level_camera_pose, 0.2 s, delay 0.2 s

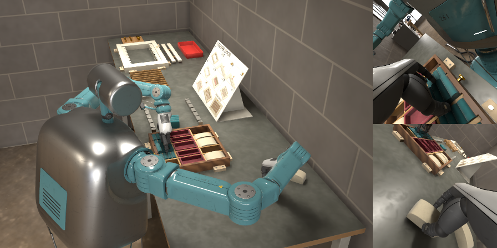R 287 926 1094, 0 100 -1, -36 1 93, 25, tips 15 18 124, 15 73 126, 7 44 70. L -106 920 1348, 1 100 -1, -25 1 97, 38, tips 16 -10 124, 15 -81 125, 6 -44 63. Base. Camera 978, -1 52 86, 100 2 0
R572731523500600499464501593025t500500500i500500500m500500500 L474730587501600499475501597038t500500500i500500500m500500500 B500500500

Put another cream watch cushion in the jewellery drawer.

R559722545499600497466503594010t500513498i501489498m500500495 L474728587501600499475501597046t499506500i501494500m500502508
